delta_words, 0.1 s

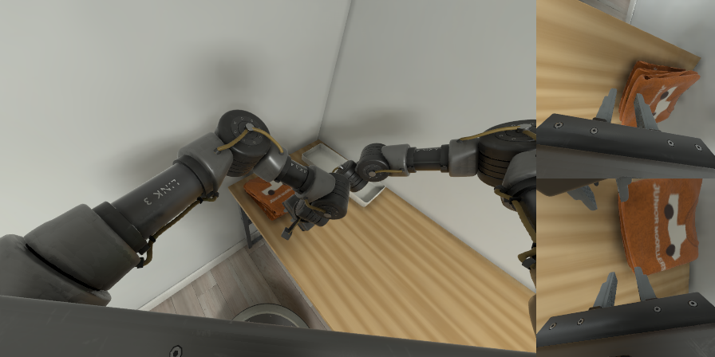R 169 617 421, -38 89 25, -59 -44 68, 32. L 81 616 346, -18 89 42, -59 -44 68, 32. Base. Head 5 50. Camera 707, 0 77 64, 100 0 0

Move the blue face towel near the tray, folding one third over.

R right 10 up 11 near 11 tipnear 1 ccw 1 tipright 1 L right 10 up 10 near 12 tipnear 1 tipright 1 B500500500
